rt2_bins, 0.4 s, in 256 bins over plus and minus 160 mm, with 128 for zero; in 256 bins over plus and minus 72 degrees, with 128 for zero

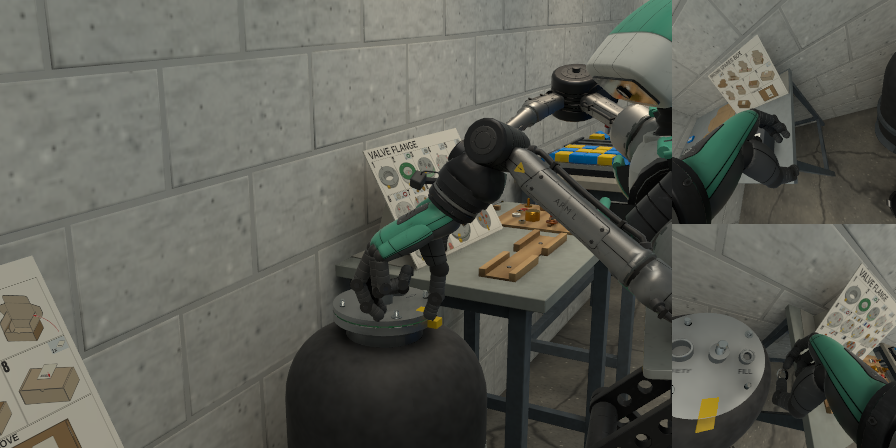R 470 -207 109, 0 0 -100, 76 -65 0, 7, tips 17 30 108, 18 60 107, 6 45 63, -10 43 56, -22 42 51. L 339 401 231, 0 -1 -100, -99 -17 1, 44, tips 15 -17 125, 24 -76 125, 6 -77 125, -10 -40 66, -22 -39 60. Base. Camera 85 1240 567, 36 -90 -26, -93 -37 -3

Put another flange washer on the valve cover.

0 128 128 128 128 128 128 255 129 129 127 128 128 128 128 128 128 128 128 128 128 128 128 128 128 128 128 128 128 138 128 128 128 128 128 128 128 128 128 128 128 128 128 128 128 129 146 129
